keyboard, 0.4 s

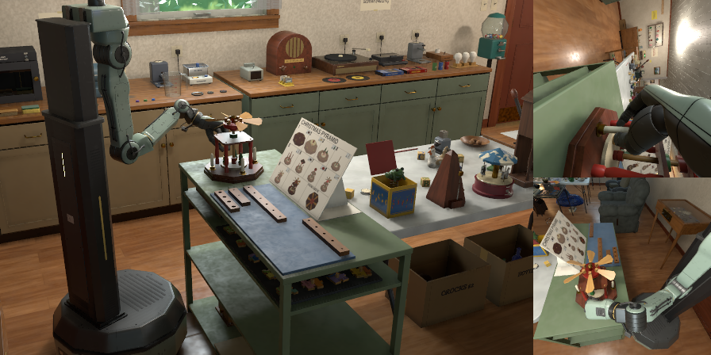R -178 890 2514, 42 71 -57, 86 -11 50, 2, tips 17 41 148, 23 71 151, 8 54 75, -14 52 67. Base. Camera 1772, 0 38 92, 100 -1 0

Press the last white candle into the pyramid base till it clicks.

> d1 z9 thumb 1 -8 0 index -2 10 -1 middle 0 -1 6 ring 0 -2 5
